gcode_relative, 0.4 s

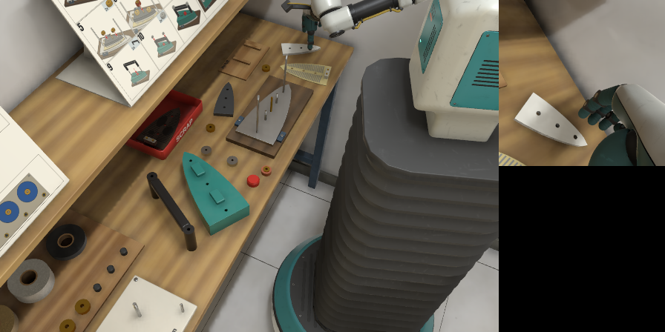R 252 -553 86, -1 1 -100, 17 -99 -1, 72, tips 15 4 125, 21 90 126, 4 90 125, -12 90 122, -27 91 109. Base. Camera 300 705 1035, 6 -61 -79, -99 -12 1

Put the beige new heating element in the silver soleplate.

G91 G1 X3.0 Y7.0 Z-8.6 A1.8 B0.5 C21.0 S77.9
M100 (thumb) 0.0 -2.8 -0.1
M100 (index) 0.0 3.2 0.0
M100 (middle) 0.0 2.8 0.0
M100 (ring) 0.0 3.8 0.0
M100 (little) 0.3 3.4 -1.0
